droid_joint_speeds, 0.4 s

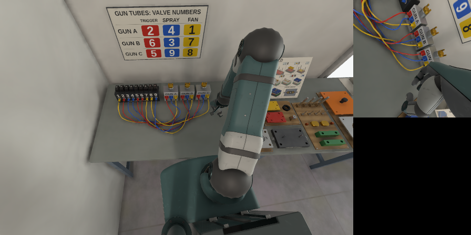R joints 22 45 121 -8 -41, 465 -179 146, -26 -32 -91, 93 18 -33, 12, tips 17 28 106, 17 66 108, 6 44 75. Torso joints 832. Base. Head -10 59. Camera 7 161 948, 51 -9 -86, -17 -98 0

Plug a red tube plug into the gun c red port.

[0.25, -0.16, 0.20, 0.03, 0.77, 0.88, 0.000, 0.000, 0.000, 0.000, 0.000, 0.000, 0.000, 0.000, 0.000, 0.000, 0.000, 0.000, 0.000, 0.00, 0.00]
